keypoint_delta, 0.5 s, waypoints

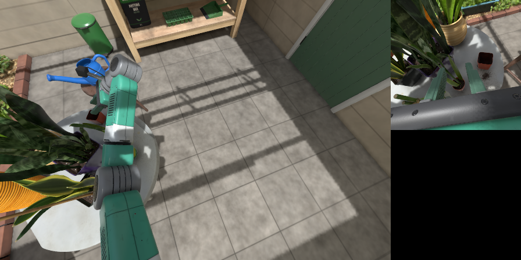R -398 446 272, -79 56 -26, -32 0 95, 37. Camera 1251, 0 93 36, 100 0 0

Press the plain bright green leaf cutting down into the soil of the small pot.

R481523494482470504487470488
